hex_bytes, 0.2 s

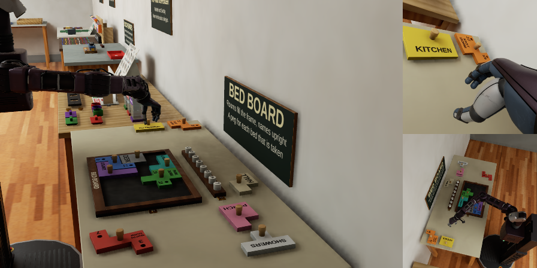R -221 551 1842, -1 100 -1, 61 1 80, 44, tips 12 10 105, 20 67 105, 5 67 105, -8 33 55, -18 33 50. Base. Camera 641, 0 32 95, 100 0 0

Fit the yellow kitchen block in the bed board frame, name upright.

A089EC8017E680679E73E800800800800800800800800800800800800800800800800800800
